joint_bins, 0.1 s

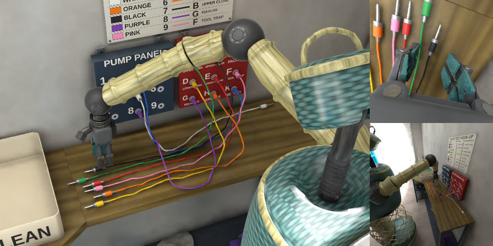R joints 114 -5 48 76 -49 -56 -22, 789 211 860, 1 4 -100, 99 -16 0, 56. Torso joints 589. Base. Camera -369 601 2007, 65 -40 -64, -52 -86 1

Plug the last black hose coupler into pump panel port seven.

123 127 129 122 132 122 126 63 128 128 128 128
